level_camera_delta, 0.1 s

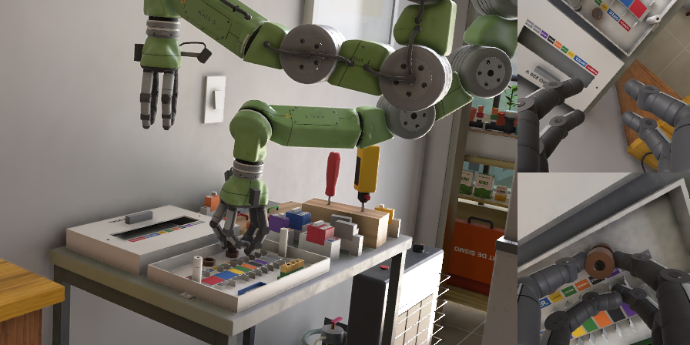R -8 441 1348, -6 100 5, 89 3 46, 18, tips 18 -20 146, 18 14 145, -18 15 145, -18 10 131. L -170 186 1280, 0 100 0, 0 0 -100, 39, tips 18 27 146, 18 -28 147, -18 -28 147, -18 28 147. Base. Camera 1313, 2 21 98, 100 -8 0

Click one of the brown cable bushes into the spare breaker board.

R500504500500500500485t500528486i500465478m500470482r500504501 L500500500500500500499t500499499i500500499m500500499r500500499 B500500500
